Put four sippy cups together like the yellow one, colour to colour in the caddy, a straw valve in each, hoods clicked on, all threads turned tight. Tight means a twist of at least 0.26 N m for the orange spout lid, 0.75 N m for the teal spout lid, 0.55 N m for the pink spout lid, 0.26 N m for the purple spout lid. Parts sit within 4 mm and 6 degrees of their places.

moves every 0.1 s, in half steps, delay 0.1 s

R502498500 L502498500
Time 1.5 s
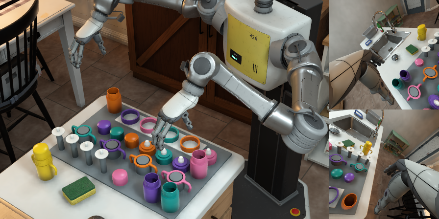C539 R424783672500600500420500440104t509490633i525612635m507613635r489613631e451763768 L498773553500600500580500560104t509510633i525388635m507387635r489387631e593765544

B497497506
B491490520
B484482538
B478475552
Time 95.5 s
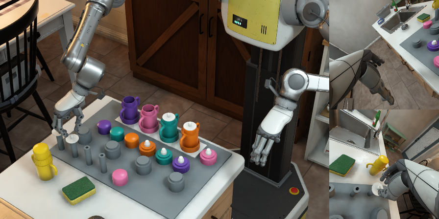C539 R410811604500600500410500456024t515531634i526571635m506571635r489544571e450724693 L570798561500600500563500578104t509510633i525388635m507387635r489387631e676757587

hold
hold
hold
R500506504t501503500i500497500m500496500
R500514504t501505500i500495500m500495500
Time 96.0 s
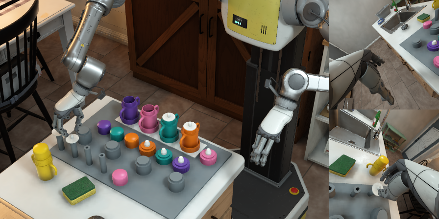C539 R410811604500600500410500456024t515531634i526571635m506571635r489544571e451724693 L570798561500600500563500578104t509510633i525388635m507387635r489387631e676757587

R500520504m500495500
R502522504t501504500i500495500m500495500
R502518504t501504500i500495500m500495500
R502512504i500495500m500495500
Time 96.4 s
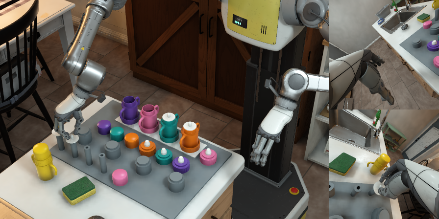C539 R410815604500600500410500456014t516536634i526566635m506565636r489544571e451726693 L570798561500600500563500578104t509510633i525388635m507387635r489387631e676757587

Rt501504500i500495500m500494500
R500500504t501504500i500495500m500494500
Rt500499500i500495500m500499499
R500498504t500502499i499499499m500498498
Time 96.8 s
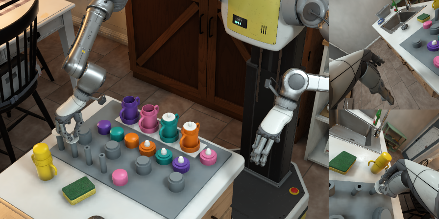C539 R410816604500600500410500456004t517539634i526559636m506559636r489544571e451727692 L570798561500600500563500578104t509510633i525388635m507387635r489387631e676757587

R500490502t501508497i499498498m500496497r500500499
R500474502t501514496i499497498m500494498r500500497
R502444504t501510497i499497499m500495498
R502416504t500509498r500500497
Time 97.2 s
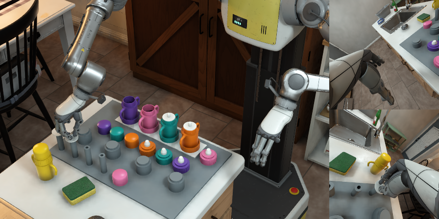C539 R410814604500600500410500456002t517540634i526558635m507559635r489544570e451726693 L570798561500600500563500578104t509510633i525388635m507387635r489387631e676758587

R500402504t500508497i499495498m500494497r500500497
R506406508t500508497i499496498r500500497
R523422517500500498500t500508498i499496499r500500497
R548442527t500509497r500501497
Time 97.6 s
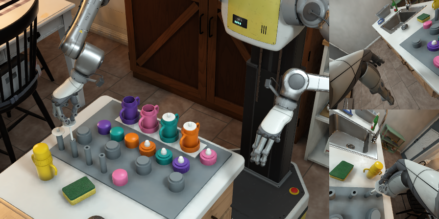C539 R411796604500600500410500456002t517541634i526558635m507559635r489544566e450715697 L570798561500600500563500578104t509510633i525388635m507387635r489387631e676757587

R579466545t500511497i499496499r500501497e502442532
R606482559t501512496i499495498m499493497r500501497
R618494567t501513496r500501498
R621498569t501512496
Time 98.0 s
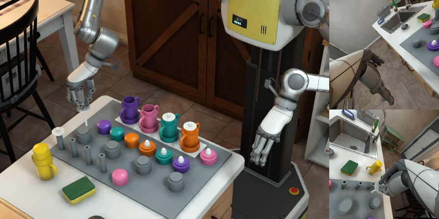C539 R426787612500600499410499456002t517541634i526558635m507559635r489545562e450702705 L570798561500600500563500578104t509510633i525388635m507387635r489387631e676757587

R623500568t501512495r500502499
R623502568t500512495
R618502567t500512496e516470497
R614502563t500512496e519472489
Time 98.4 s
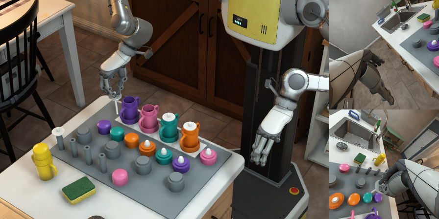C539 R452787626500600499410499456001t517541633i526558635m507558635r489547560e452693711 L570798561500600500563500578104t509510633i525388635m507387635r489387631e676758587

R598506554t500512496
R577512543t500512496
R548516529t500512496
R523518517t500510497i499496499
